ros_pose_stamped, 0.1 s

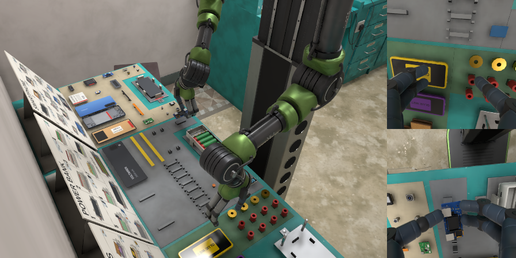R 148 -226 849, 0 0 -100, -1 100 0, 22, tips 0 -19 129, 12 19 131, -12 20 131. L 314 246 883, 13 0 -99, -99 0 -13, 71, tips 0 45 145, 12 -44 147, -12 -44 147. Base. Camera 695 623 1670, -42 -61 -67, -83 56 2
right_pose: {position: {x: 0.1477, y: -0.2262, z: 0.8494}, orientation: {x: -0.003, y: 1.000, z: 0.002, w: 0.001}}
right_gripper: {position: 0.0216}
right_thumb: {thumb_x: 0.0000, thumb_y: -0.0192, thumb_z: 0.1285}
right_index: {index_x: 0.0115, index_y: 0.0195, index_z: 0.1308}
right_middle: {middle_x: -0.0115, middle_y: 0.0197, middle_z: 0.1307}
left_pose: {position: {x: 0.3144, y: 0.2459, z: 0.8830}, orientation: {x: -0.704, y: 0.707, z: -0.045, w: 0.047}}
left_gripper: {position: 0.0715}
left_thumb: {thumb_x: 0.0000, thumb_y: 0.0447, thumb_z: 0.1454}
left_index: {index_x: 0.0115, index_y: -0.0437, index_z: 0.1465}
left_middle: {middle_x: -0.0115, middle_y: -0.0440, middle_z: 0.1467}
base: {forward: 0.0000, left: 0.0000, turn_left: 0.000}

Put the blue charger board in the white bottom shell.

right_pose: {position: {x: 0.1468, y: -0.1738, z: 0.8619}, orientation: {x: 0.000, y: 1.000, z: 0.002, w: 0.000}}
right_gripper: {position: 0.0068}
right_thumb: {thumb_x: 0.0000, thumb_y: -0.0161, thumb_z: 0.1272}
right_index: {index_x: 0.0115, index_y: 0.0159, index_z: 0.1290}
right_middle: {middle_x: -0.0115, middle_y: 0.0163, middle_z: 0.1290}
left_pose: {position: {x: 0.3144, y: 0.2458, z: 0.8830}, orientation: {x: -0.704, y: 0.707, z: -0.045, w: 0.047}}
left_gripper: {position: 0.0714}
left_thumb: {thumb_x: 0.0000, thumb_y: 0.0448, thumb_z: 0.1459}
left_index: {index_x: 0.0115, index_y: -0.0442, index_z: 0.1465}
left_middle: {middle_x: -0.0115, middle_y: -0.0439, middle_z: 0.1467}
base: {forward: 0.0001, left: 0.0001, turn_left: 0.000}
